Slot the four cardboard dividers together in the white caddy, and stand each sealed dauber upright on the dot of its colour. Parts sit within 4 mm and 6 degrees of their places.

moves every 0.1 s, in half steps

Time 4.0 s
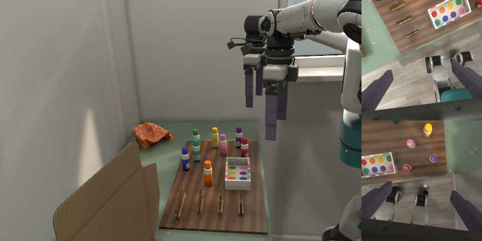C522 R562602537500600500544500590128e616547588 L558592449499600500545500589128e572514377

hold
B505500500
B517500500
B529500500
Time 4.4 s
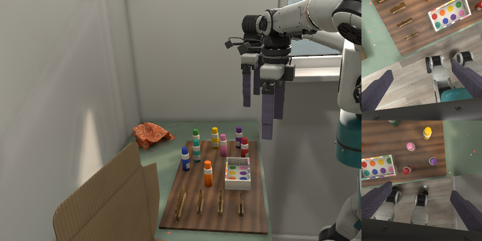C522 R558602539500600500544500590128e613547589 L554592451499600500545500589128e569514378

B532500500
B523500500
hold
hold
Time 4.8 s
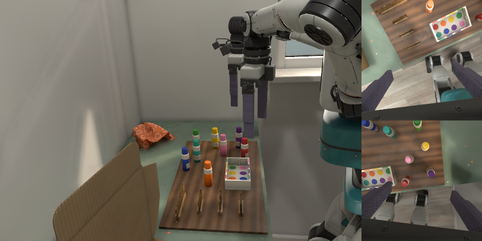C522 R550603543500600500544500590128e604547594 L546592455500600500545500589128e560514382

hold
hold
hold
hold
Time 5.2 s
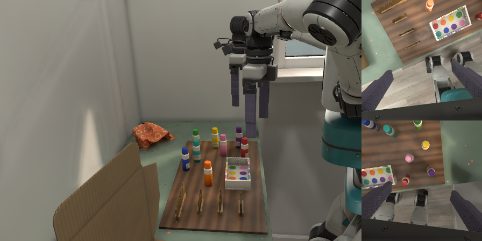C522 R551603543500600500544500590128e605547593 L546592455499600500545500589128e561514382

hold
hold
L492500496500496502500
L482498487502490504500
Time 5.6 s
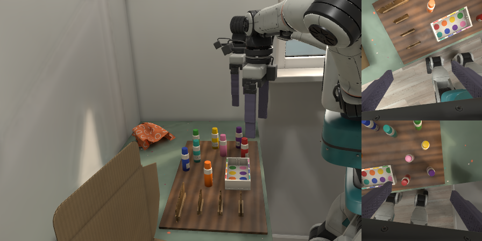C522 R551602543500600500544500590128e605547593 L545592454498600500543500590128e561515382

L469498479506482506500
L457498470508474508500
L449500462508466510500
L444502456508462510500
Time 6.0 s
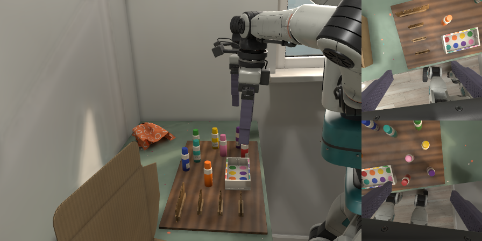C522 R551602543500600500544500590128e605547593 L536592447492600505522497597128e563521373

L440508452510458510500
L438516447512452510500
L440526448514450509500
L442534454514450507500
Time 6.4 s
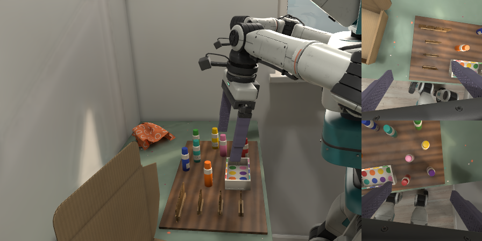C522 R551602543500600500544500590128e605547593 L524595437484598511491488599128e565538362

L445544466514452507500
L451550478514454505500
L456554494512456502500
L459556512512460500500e474580511
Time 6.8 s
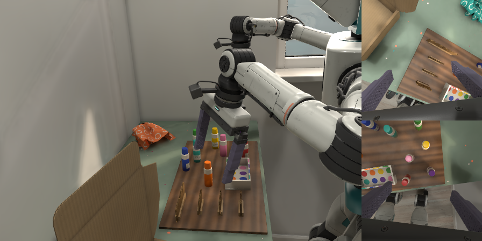C522 R550602543500600500544500590128e605547593 L512607433476596515455476586128e562561359

L465552527510466502500e463596527
L466544543510470504500e454594542
L470538553508474504500e456576544
L476530561508480504500e456562552
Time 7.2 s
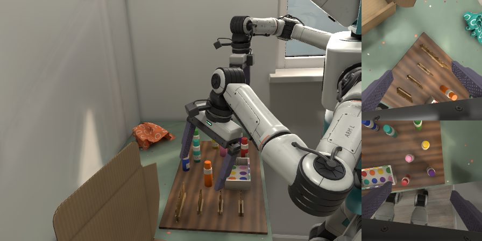C522 R551602543500600500544500590128e605547593 L505617443471594517438469572128e553580367

L480520561508484506500e462550551
L484512557506486506500e464538551
L490508554504490506500e468528545
L492504546504494506500e476518537
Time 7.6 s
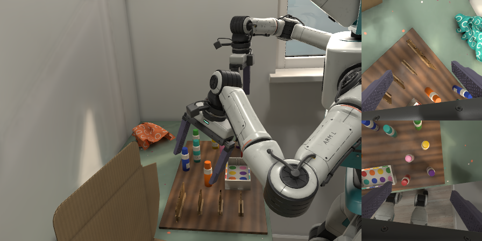C522 R551603543500600500544500590128e605547593 L502619455466593517434464565128e544590378

L495500534504496504500
L497498520502496502500
L498500508
hold
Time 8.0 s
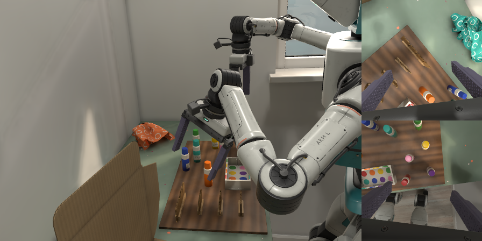C522 R551602543500600500544500590128e605547593 L501619460464592517432461563128e542592383

hold
hold
hold
R485480521504500506500 L478496497500486500500e490490506
R470458543506500512500 L456498496500472498460e479484519
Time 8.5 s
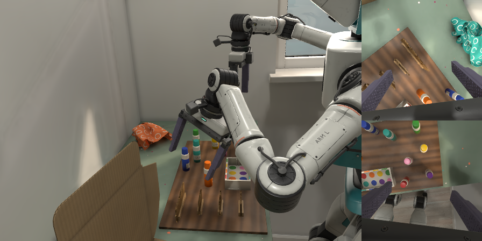C522 R548599546497600502544500590128e605546594 L498618459463592515428461558128e541591383

R462444557507500514500 L454528498495460478460e464476539
R457440562507500514500 L464562499490454458460e458472552
R455440562507500516500 L476578497490452450460e462474555
R457438562509500516500 L486578497496454452460e474490547
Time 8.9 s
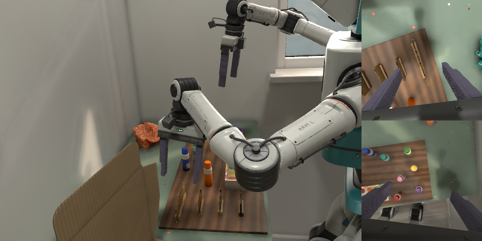C522 R539586559485599507544500590128e609541595 L490632459491600500405491530088e533585394

R457438562509500516500 L494566500499466470460e489508530
R458438560509500518500 L496550500500480492460
R457438562509500518500 L498528498500490502460
R457436562509500516500 L500508498500498502469
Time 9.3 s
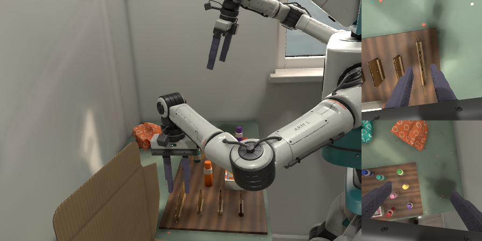C522 R531574571474596512544500590128e611537594 L490641459500600500401500517038e531587397

R455438562509500516500
R457438562509500518500
R457436562509500518500
R460438560509502516500
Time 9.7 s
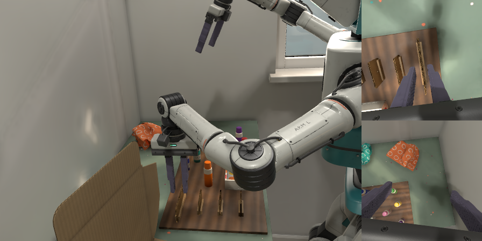C522 R520558587461590519544500590128e611533592 L490641459499600500401499517026e531587397

R464448551507502514500
R472462539506500512500
R485478521
hold
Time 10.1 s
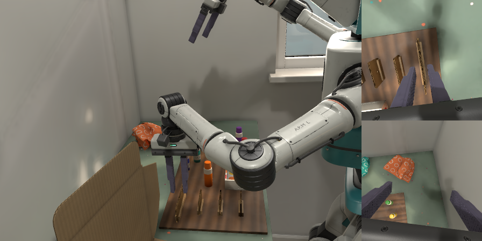C522 R515551594456587521544500590128e610530590 L490641459499600500401499517026e532587397

hold
R500500502
R500500502
L500504500
